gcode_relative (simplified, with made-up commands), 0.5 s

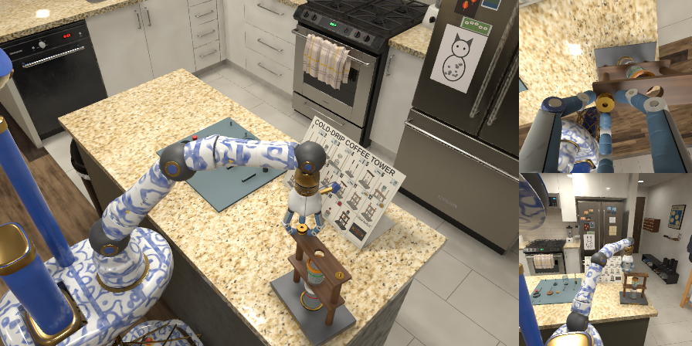R 457 -370 289, 0 0 -100, -73 -69 0, 34, tips 0 -25 147, 22 12 147, -21 13 146. Base. Camera -105 -838 1163, 48 55 -68, 75 -66 0

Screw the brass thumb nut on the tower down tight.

G91 G1 X1.1 Y0.5 Z0.3 A0.0 B-0.6 C60.4 S33.6
